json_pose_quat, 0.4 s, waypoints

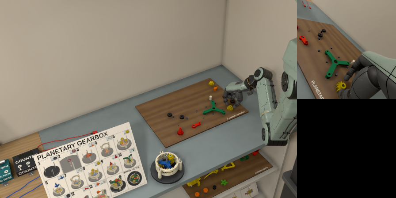R 608 -66 43, -1 10 -99, 83 56 5, 13, tips 20 33 148, 21 79 150, 8 53 89, -13 49 80. Base. Camera -620 694 1271, 75 -18 -64, -30 -95 -8
{"arm": {"position": [0.608, -0.066, 0.043], "rotation": [0.027, -0.468, -0.882, -0.043], "gripper": 0.013, "thumb": [0.020, 0.033, 0.148], "index": [0.021, 0.079, 0.150], "middle": [0.008, 0.053, 0.089], "ring": [-0.013, 0.049, 0.080]}, "base": [0.000, 0.000, 0.000]}

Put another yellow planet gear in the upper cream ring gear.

{"arm": {"position": [0.608, -0.066, 0.035], "thumb": [0.020, 0.034, 0.148], "index": [0.021, 0.078, 0.150]}}
